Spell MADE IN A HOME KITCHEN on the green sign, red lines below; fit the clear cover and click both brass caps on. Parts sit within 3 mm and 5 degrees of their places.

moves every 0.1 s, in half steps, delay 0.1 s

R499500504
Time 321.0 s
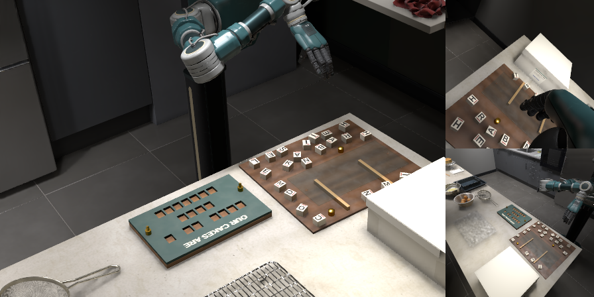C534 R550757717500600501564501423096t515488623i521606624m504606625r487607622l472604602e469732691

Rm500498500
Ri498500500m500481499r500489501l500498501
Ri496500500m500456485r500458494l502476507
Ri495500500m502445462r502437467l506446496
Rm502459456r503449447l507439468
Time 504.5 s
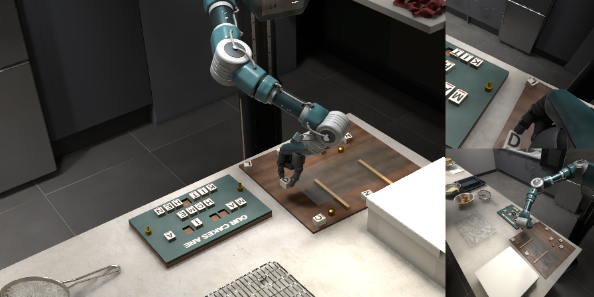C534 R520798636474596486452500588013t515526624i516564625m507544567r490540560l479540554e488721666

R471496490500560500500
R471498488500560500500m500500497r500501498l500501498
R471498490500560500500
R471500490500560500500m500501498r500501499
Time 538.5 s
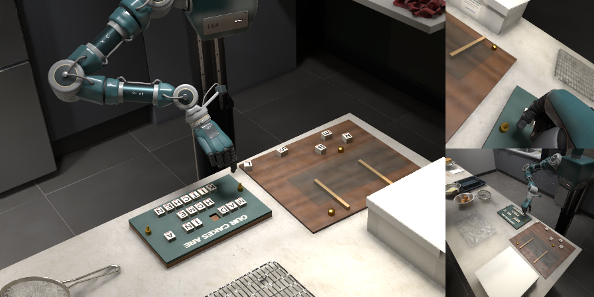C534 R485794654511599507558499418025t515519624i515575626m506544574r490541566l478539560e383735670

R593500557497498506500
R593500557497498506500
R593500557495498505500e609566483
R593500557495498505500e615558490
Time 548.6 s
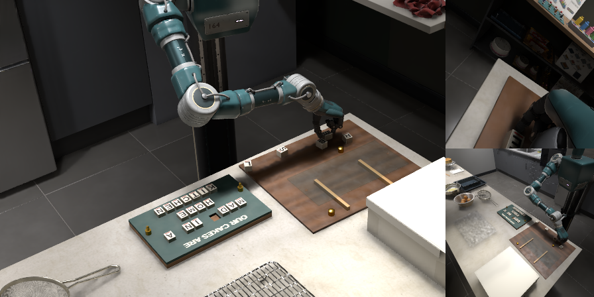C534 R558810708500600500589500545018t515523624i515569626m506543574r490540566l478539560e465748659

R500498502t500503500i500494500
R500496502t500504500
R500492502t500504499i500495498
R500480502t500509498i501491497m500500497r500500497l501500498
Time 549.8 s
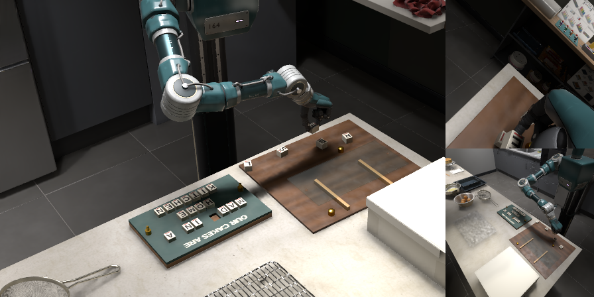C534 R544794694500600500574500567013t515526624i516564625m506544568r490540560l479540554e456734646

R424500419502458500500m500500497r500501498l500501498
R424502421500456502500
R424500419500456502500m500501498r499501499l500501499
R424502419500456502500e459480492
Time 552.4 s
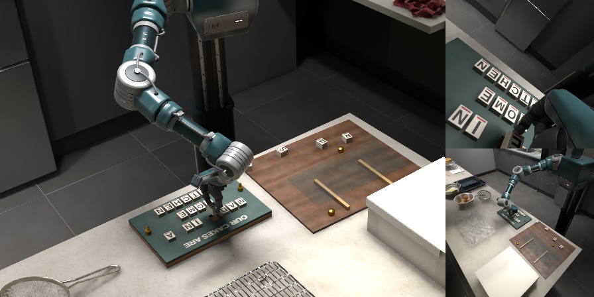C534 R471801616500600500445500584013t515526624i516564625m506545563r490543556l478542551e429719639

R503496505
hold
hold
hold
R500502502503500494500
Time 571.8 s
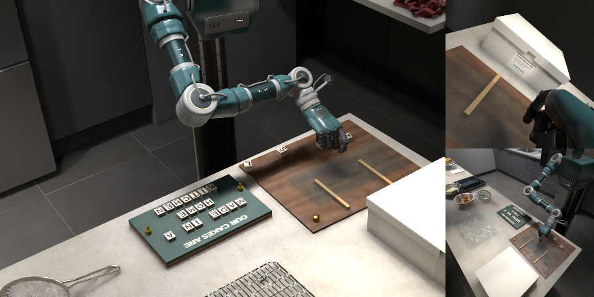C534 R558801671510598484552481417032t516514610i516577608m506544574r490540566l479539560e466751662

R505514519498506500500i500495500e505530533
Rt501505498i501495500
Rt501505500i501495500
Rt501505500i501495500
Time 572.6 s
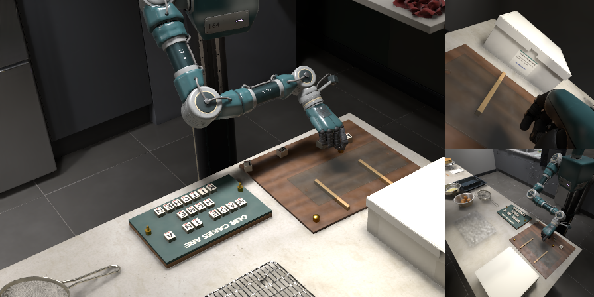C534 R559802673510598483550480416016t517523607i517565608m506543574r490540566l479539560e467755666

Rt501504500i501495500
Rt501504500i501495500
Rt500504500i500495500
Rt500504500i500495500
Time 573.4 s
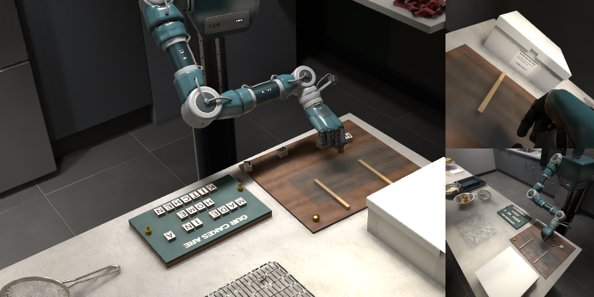C534 R559803673510598483550480416002t517533607i518556608m506543574r490540566l479539560e466755666

Rt500504500
Rt500501499i500498499
Rt500504497i501494497m500500498r500500498l500501498
Rt500499499i500499499m500500501r500500501l500500499
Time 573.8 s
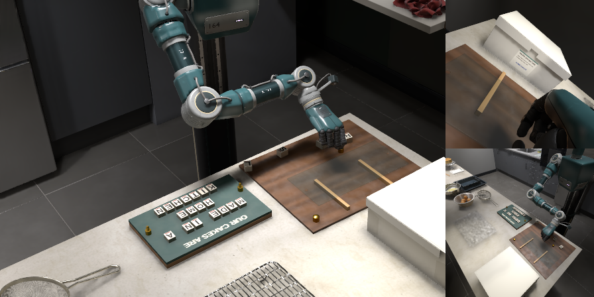C534 R559803673510598483550480416000t517537606i519555607m506543574r490540565l479539559e466755666

Rt501503498i501497498m500500499r500500499l500500499
Rt500500501i500501501m500498501r500500501l500500501
Ri502491493m499499493l500500501
Rm499499493
Ri501492493m499499493
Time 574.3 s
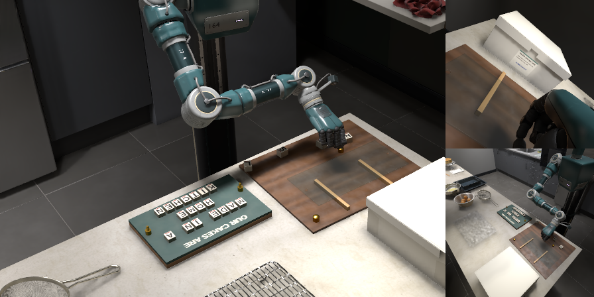C534 R559803673510598483550480416000t518537606i520550604m506542570r490540566l479539559e466755666

Ri501492492m500498496
Ri500492492
hold
Ri499493492
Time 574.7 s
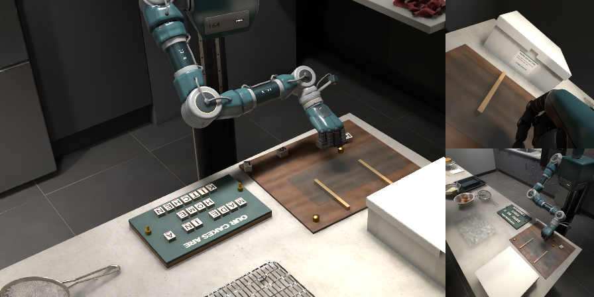C534 R559803673510598483550480416000t517535607i521547601m505540564r490540566l479539560e466755666

Ri499493492
Ri499494492
Ri499494491
Ri499495492
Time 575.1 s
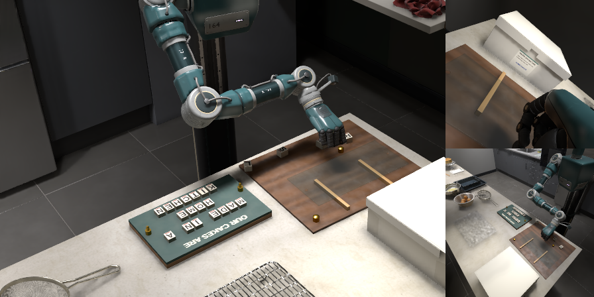C534 R559803673510598483550480416000t517537606i520538591m505540564r490540566l479539560e466755666

Ri499496491
Ri500496491
Ri500498492
Ri500500494
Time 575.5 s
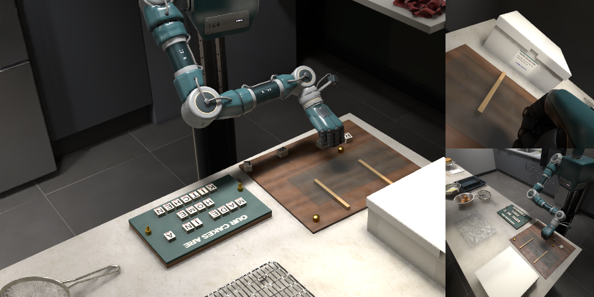C534 R559803673510598483550480416000t517537606i519533579m505540564r490540566l479539560e466755666

Ri500501496
Ri500502496
hold
Ri500502497
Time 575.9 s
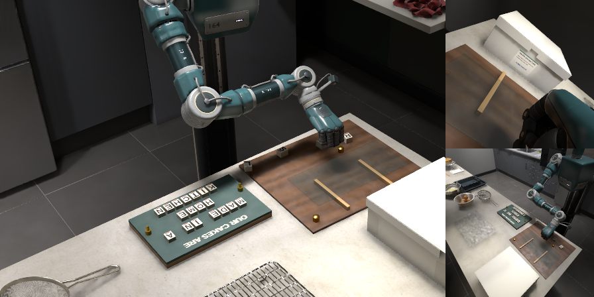C534 R559803673510598483550480416000t517537606i519534573m505540564r490540566l479539560e466755666

R500500502i501502497
R498502502i501502497
R495508503498500498500i501502497
R493516505496500497500i500502497e486520516
R489524509494502497500i500502497e480534529
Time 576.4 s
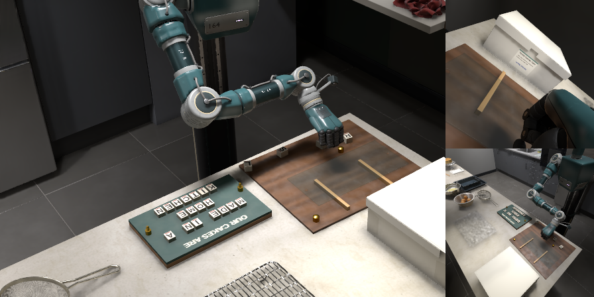C534 R559804674511598482550479416000t517538606i520537568m505540564r490540566l479539560e465756667

R487532508492502497500i500503497e475538535
R489538509493500495500e475536535
R491540505495500495500i500503498
R496538501
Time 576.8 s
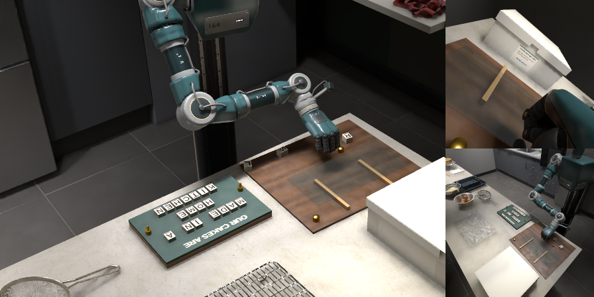C534 R557809675512597479549475416000t517538606i520540565m505540564r490540566l479539560e462762673

R500532500
R500526500
R500518502498500500500
R500508500
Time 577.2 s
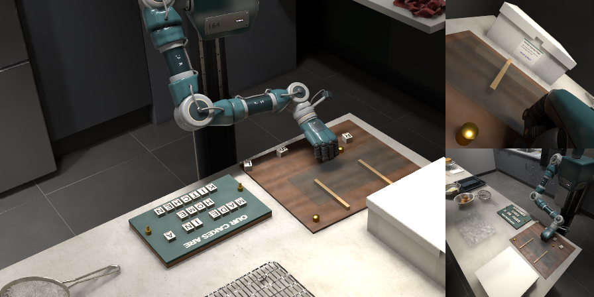C534 R556816674514596477549474417000t517538606i520542564m505540564r490540566l479539560e460764675

hold
hold
R505506495
R508506487e499504506
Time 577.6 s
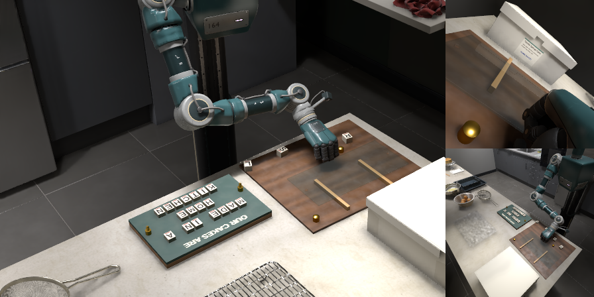C534 R556816675514596477549473417000t517538606i520542564m505540564r490540566l479539560e460764676

R513506480e499506510
R513504476e501506510
R514504474e503504508
R516504474e503504508
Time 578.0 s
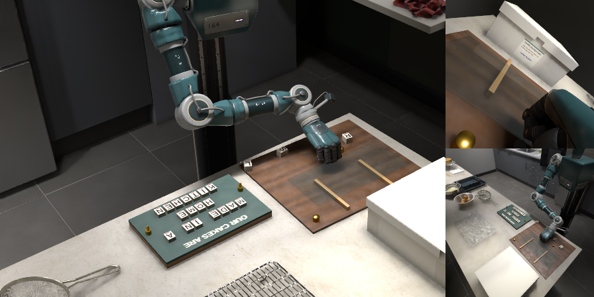C534 R558816671513596477549474417000t517537606i520542564m505540564r490540566l479539560e461765677

R516504474e505504509
R516504474e505502507
R514504474
R513504476
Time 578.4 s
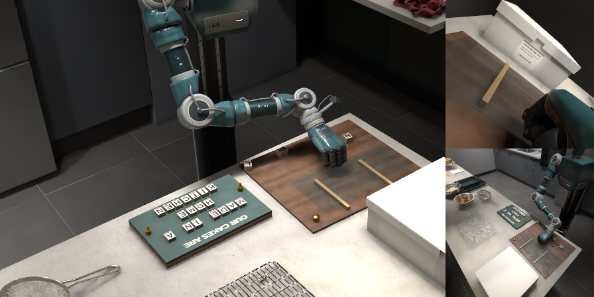C534 R561816666513597477549474417000t517537606i520542564m505540564r490540566l479539560e462766678

R511504477
R508504483
hold
hold
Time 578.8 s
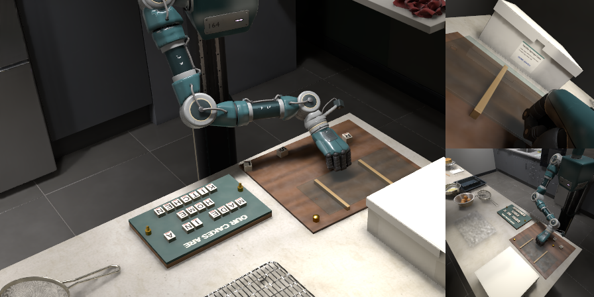C534 R563816662513596477549474417000t517537606i520542564m505540564r490540566l479539560e463765678

hold
R505504495
R508504487
R511504479
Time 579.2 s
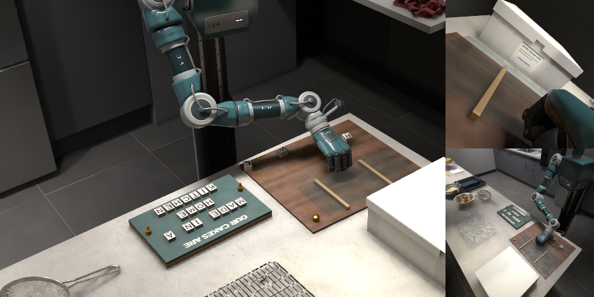C534 R564816661513596477549474417000t517537606i520542564m505540564r490540566l479539560e464764677

R513504478
R513504476
R514504474
R514504474
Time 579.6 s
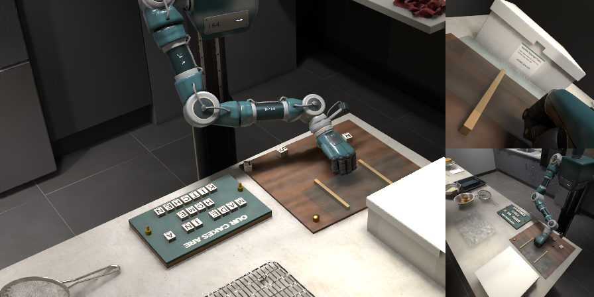C534 R567816656513596477549474417000t517537606i520542564m505540564r490540566l479539560e466763677

R513504476
R511504481
R508504487
hold
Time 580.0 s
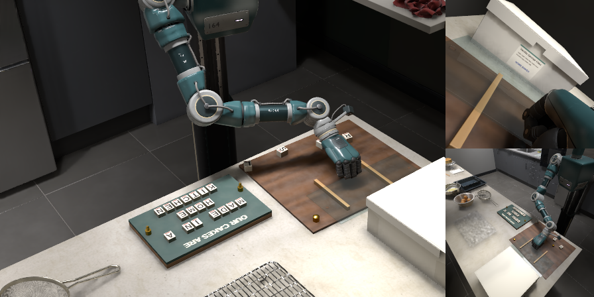C534 R569817652513597477549474417000t517536606i520542564m505540564r490540566l479539560e468762676

R503504496
hold
hold
R503504492
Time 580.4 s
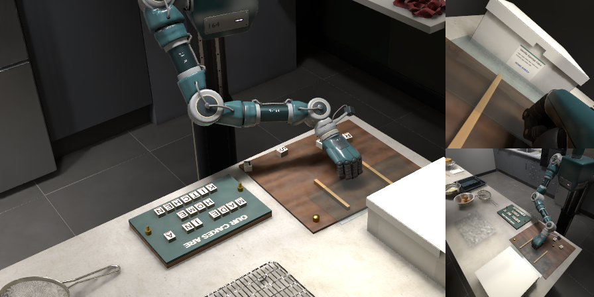C534 R569817652513597477549474417000t517536606i520542564m505540564r490540566l479539560e469762676

R508504485
R513504478e514488490
R518504474e518486490
R518502472498498500500e517486494
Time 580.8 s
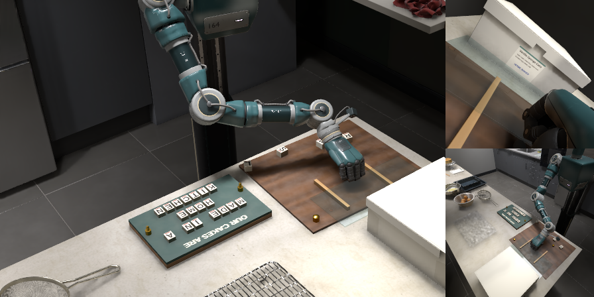C534 R572817648513596477549474417000t517536606i520542564m505540564r490540566l479539560e471760675

R516502474e514488498
R513502480
R510502485
hold
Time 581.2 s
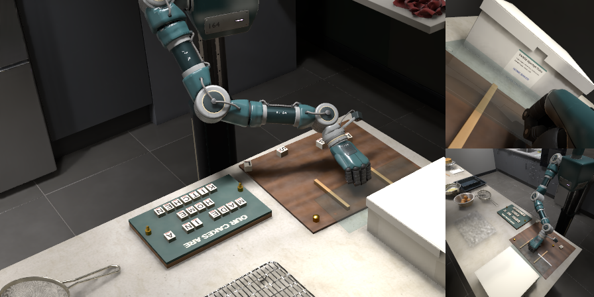C534 R575817644513596477550474417000t517537606i520542564m505540564r490540566l479539560e474758674

hold
hold
R503502494
R506502489
R508502487
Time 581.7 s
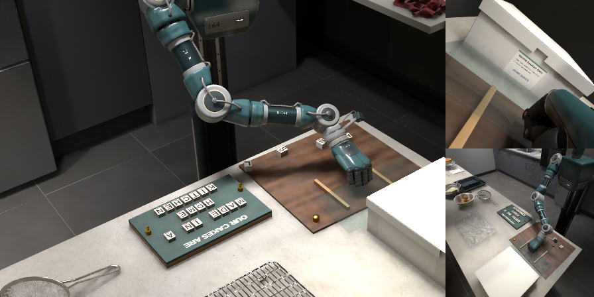C534 R575817643514596477550473417000t517537606i520542564m505540564r490540566l479539560e475757674

R508502489
R505502493
hold
hold
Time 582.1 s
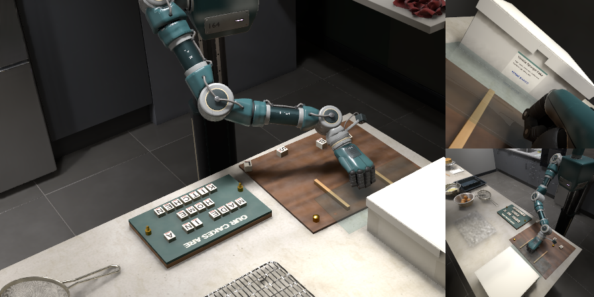C534 R577817641514596477550473417000t517537606i520542564m505540564r490540566l479539560e476756674

hold
R504500501491500495500
R508498499482502487500
R508496499476502485500
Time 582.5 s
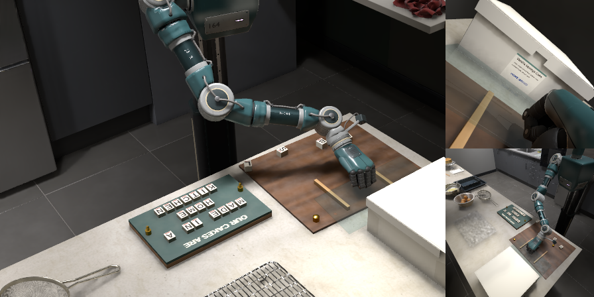C534 R577816640516595474549469418000t517537606i520542564m505540564r490540566l479539560e476757674

R507496495476502487500
R507496493479500489500
R505498493481500489500
R503498494
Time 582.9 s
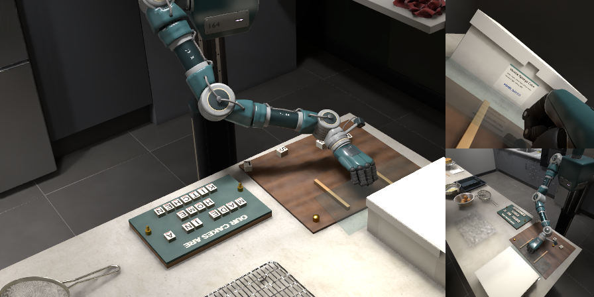C534 R579815638524588458545452424000t517538606i520542564m505540564r490540566l479539560e477758677

R500500498495500495500
hold
hold
R500502502e505494495
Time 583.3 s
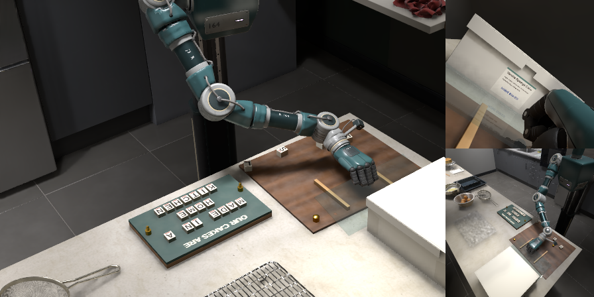C534 R579814638526586457544450426000t517538606i520542564m505540564r490540566l479539560e477758677

Re506488487
Re508484483
Re508482483
R501502496500502500500m500500499
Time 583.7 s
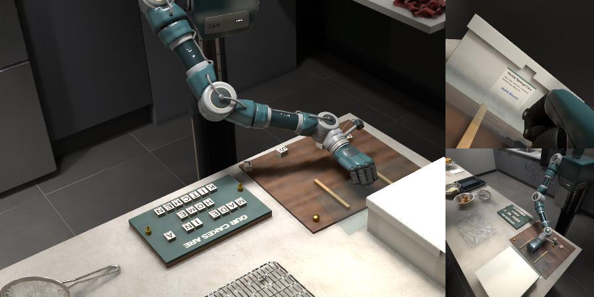C534 R579814638526586457544449426000t517538606i520542564m505540564r490540566l479539560e478756674

R503502492500504500500
R504502488500506500500
R506502487500508500500
R504502484498508500500
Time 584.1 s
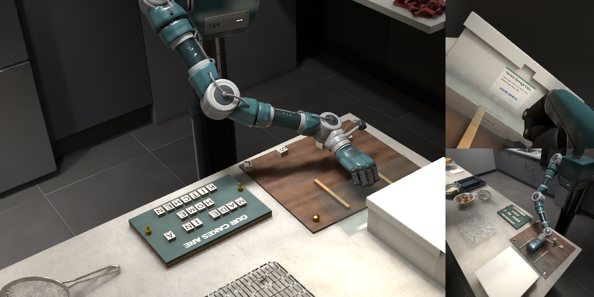C534 R580814636524587456541450424000t517538606i520542564m505540563r490540566l479539560e480754675

R504502486498508500500m500500501
R504502486498508500500
R504502484500508500500
R506502485500506500500
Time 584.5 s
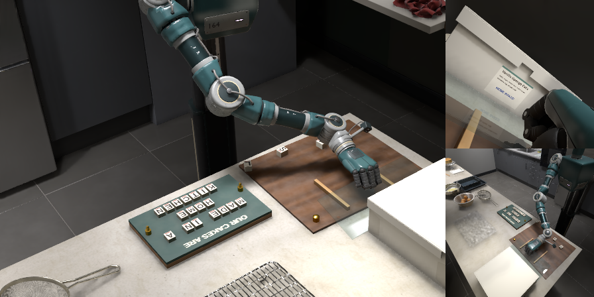C534 R581814633522586455537450422000t517538606i520542564m505540564r490540566l479539560e484753677

R504502484498506500500
R504502486498508500500e523486507
R504502486498508500500e525482506
R502502488500506500500
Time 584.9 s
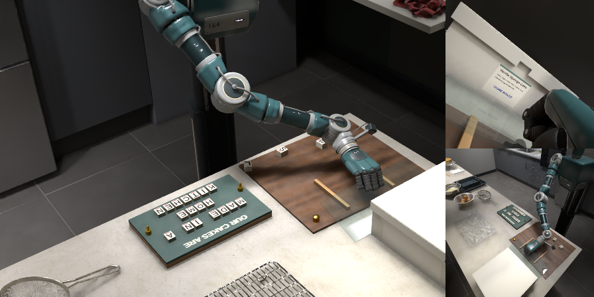C534 R582814631520586454534450421000t517538606i520542564m505540564r490540566l479539560e488751678

hold
R498502498
hold
R498502500498500500500
R498502500498496500500
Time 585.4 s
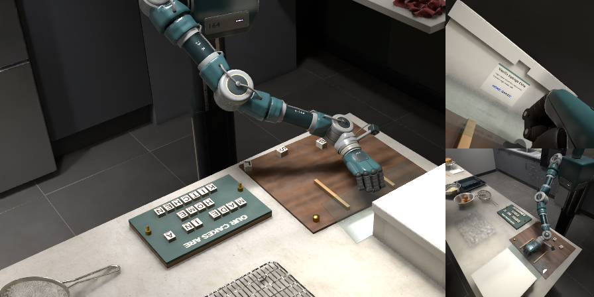C534 R582814630519587454533450420000t517537606i520542564m505540564r490540566l479539560e489750678

R498502500500490500500
R498502502502484500500e474510486
R498502502502482502500
R496502501502482502500
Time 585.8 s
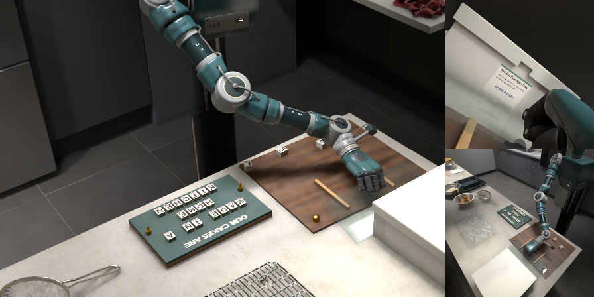C534 R583814630522587456539451422000t518538606i520542564m505540564r490540566l479539560e485752676

R495500503500484500500
R495500503500488500500
R497500504500494500500
hold
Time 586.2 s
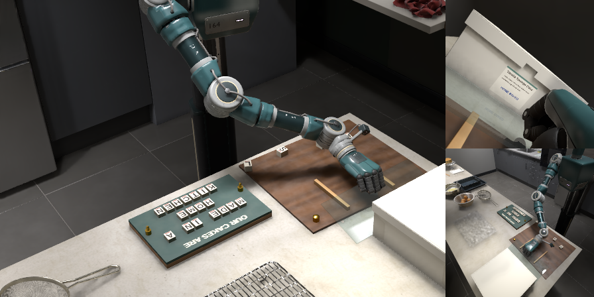C534 R582815630525588459547452426000t518539606i520542564m505540564r490540566l479539560e481752673

hold
Ri500498503m500499506
Rm500500507
Ri501498503m500501508
Ri500498503m501501508
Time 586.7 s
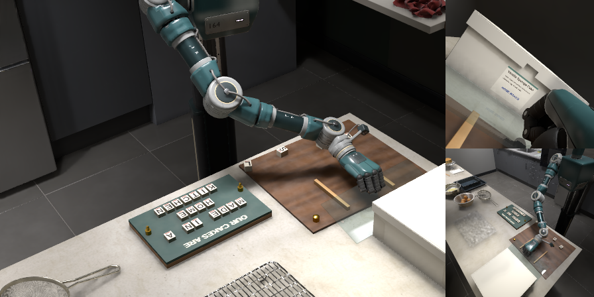C534 R582815630526588460547452426000t518539606i520540566m505540569r490540566l479539560e481752673

Ri500498503m501502508
Ri500498503m501501507
Ri500498503m500499505
Ri500498503m499496501
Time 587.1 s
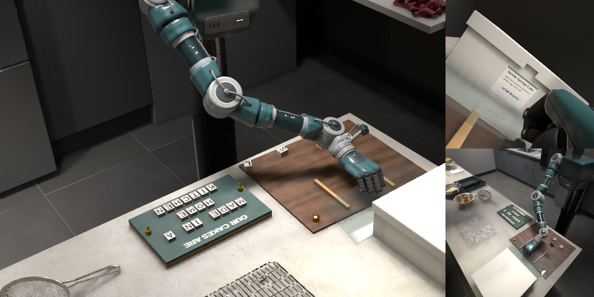C534 R582815630526588459547452426000t518538606i520537570m507541578r490540566l479539560e481752673

Ri500498503m498494499
hold
Ri500498503m500496500
Ri499498503m502495499
Ri499498503m503494498
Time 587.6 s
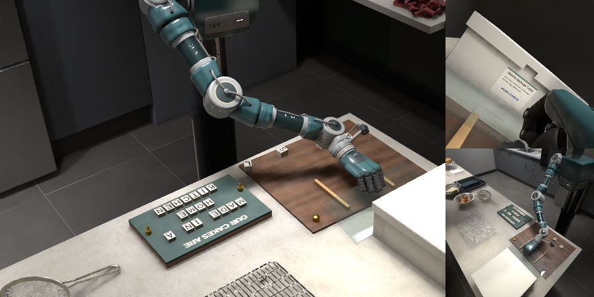C534 R583814630526587459547451426000t518536607i520534575m505537579r490540566l479539560e481752673

Ri500499503m503494498
Ri500499504m502494498
R500504502i500499504m500495499
hold
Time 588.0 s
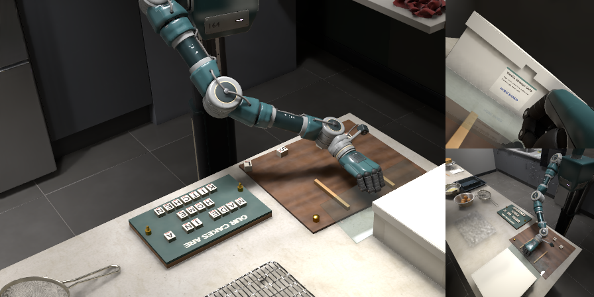C534 R582814630526587458547451427000t519534608i520532579m508534579r490540566l478539560e481752673

hold
R499502504495500495500i500499504m498500506
R497498506487500490500m497501507e492518513
R495494509484498486500i500500504m498502508e485526518
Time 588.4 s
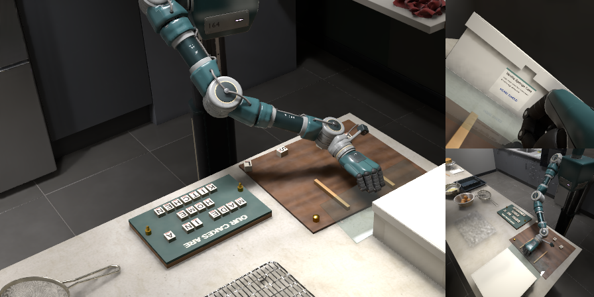C534 R582814630528585455546447429000t519534608i520532581m506534581r490540566l479539560e481753674

R492492511482498485500i499500504m499503508e486522516
R490488515482496483500m500501506e483516508
R490484515484494482500i499499503m502499504e477518503
R490476517492496485500e471520502
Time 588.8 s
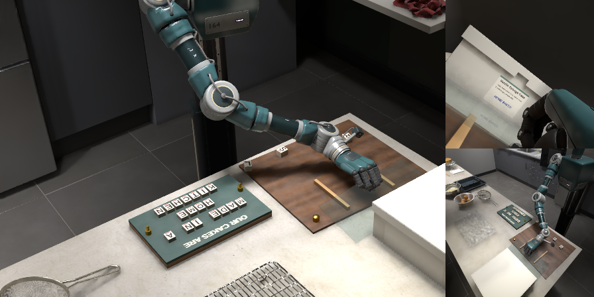C534 R581812632537576446541435436000t518532610i519532583m504536588r490540566l479539560e476758676

R490466517497500490500e472516500
R487456520501502492500
R487454520503502492500i501499504m499497497
R489460519503504494500i502499504m499495495
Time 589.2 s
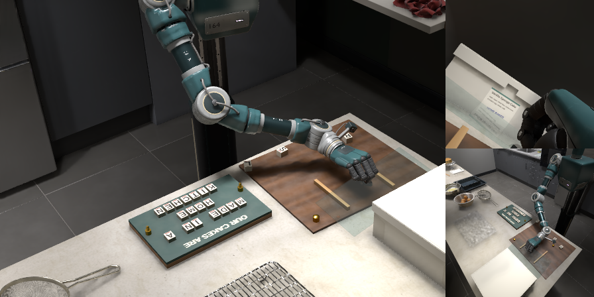C534 R579805635542572445536431437000t518532610i519532583m506535589r490540566l479539560e470760675

R492472515503502496500m498494495
R495482509501502496500m499495496
Ri500500505m500496499
R500498502m501499503
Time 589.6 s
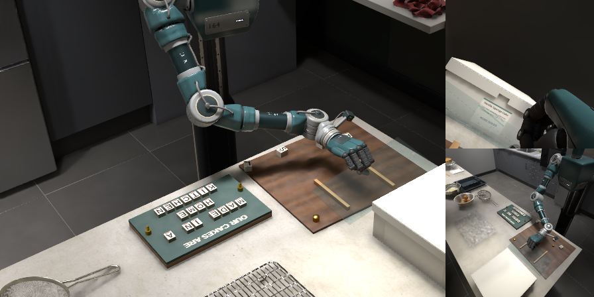C534 R578800637544572446533431436000t518531610i521531583m504531583r490540566l479539560e468761675

hold
R499498504
R494488503
R486478502
